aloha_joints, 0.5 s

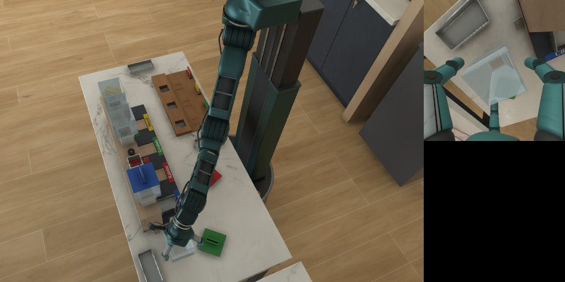R joints -53 52 43 -18 -58 -153, 475 478 113, 0 0 -100, -87 -50 0, 122, tips 0 -69 153, 60 35 153, -60 35 153. Torso joints 644. Base. Camera 588 850 1347, -26 -49 -83, -92 38 6
[-0.927, 0.909, 0.745, -0.306, -1.020, -2.663, 0.82, 0.000, -0.069, 0.153, 0.060, 0.035, 0.153, -0.060, 0.035, 0.153, 0.644, 0.000, 0.000, 0.000]

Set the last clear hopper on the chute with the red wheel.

[-0.928, 0.912, 0.702, -0.315, -0.979, -2.647, 0.77, 0.000, -0.062, 0.153, 0.056, 0.033, 0.153, -0.056, 0.033, 0.153, 0.644, 0.000, 0.000, 0.000]
